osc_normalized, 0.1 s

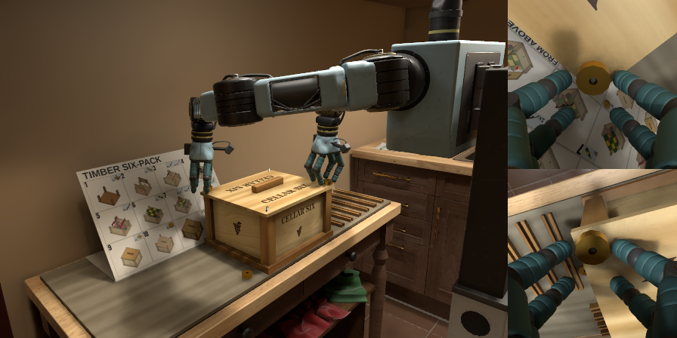R 350 22 198, 8 -2 -100, 24 97 0, 32, tips 18 -24 131, 19 24 131, -19 24 131, -19 -24 131. L 574 311 198, 6 6 -100, -73 68 0, 33, tips 19 24 131, 19 -24 131, -19 -24 131, -19 24 131. Base. Camera -273 914 533, 69 -67 -27, -70 -71 -3

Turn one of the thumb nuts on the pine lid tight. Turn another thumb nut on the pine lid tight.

[0.000, -0.002, -0.002, -0.005, -0.005, -0.014, 0.63, 0.000, 0.031, 0.000, 0.000, -0.015, 0.000, 0.000, -0.016, 0.000, 0.000, 0.016, 0.000, -0.001, -0.004, -0.003, -0.001, 0.001, -0.021, 0.62, 0.000, -0.019, 0.000, 0.000, 0.031, 0.000, 0.000, 0.017, 0.000, 0.000, -0.016, 0.000, 0.000, 0.000, 0.000]
